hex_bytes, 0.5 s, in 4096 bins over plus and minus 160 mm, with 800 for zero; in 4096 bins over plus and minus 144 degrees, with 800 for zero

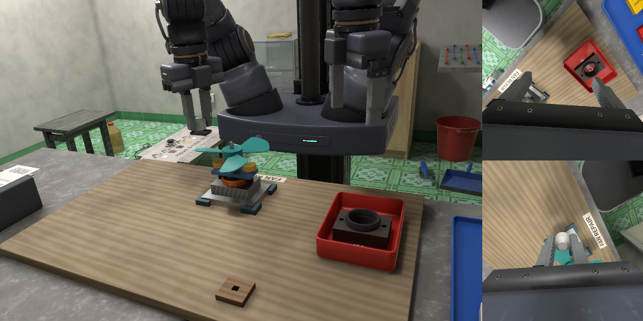R -105 230 742, 0 100 0, 81 0 58, 24. L 166 187 606, 0 100 0, 27 0 -96, 100. Base. Camera 386, -4 40 92, 100 9 0

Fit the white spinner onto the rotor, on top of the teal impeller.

3C387D6BB7FD80579CE19802807803800800800168800800800
